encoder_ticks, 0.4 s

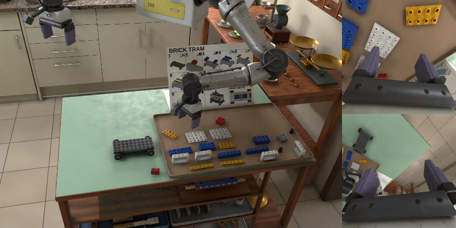R joints 99 28 -88 82 97 -97 54, 593 -140 437, 0 0 -100, 0 -100 0, 94. L joints 34 58 -68 119 53 -80 34, 363 282 79, 0 0 -100, -40 -92 0, 74. Torso joints 469. Base. Camera 1385 711 958, -71 -36 -61, -47 88 4
3178,2368,1047,2980,3155,939,2667,94,2433,2709,1278,3397,2645,1139,2439,74,469,0,0,2048

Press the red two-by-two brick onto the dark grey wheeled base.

3178,2368,1047,2980,3154,939,2667,94,2312,2879,1290,3509,2607,1250,2571,74,469,0,0,2048
